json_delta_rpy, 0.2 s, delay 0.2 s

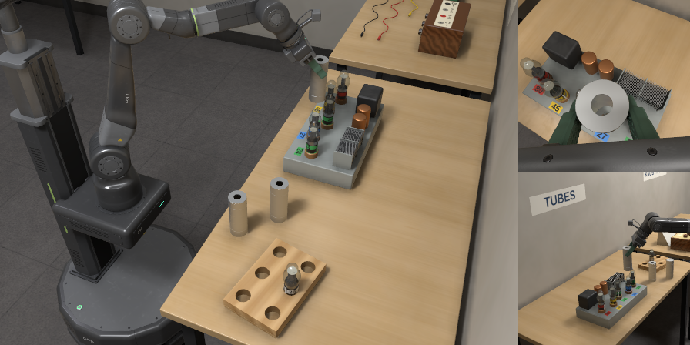R 601 334 310, 53 34 -78, 54 -84 0, 47. Base. Camera 939 -892 1029, -30 69 -66, 92 39 -1

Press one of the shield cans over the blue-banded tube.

{"arm": {"position": {"x": 0.1, "y": -0.1, "z": -0.6}, "grip": 0.34}}
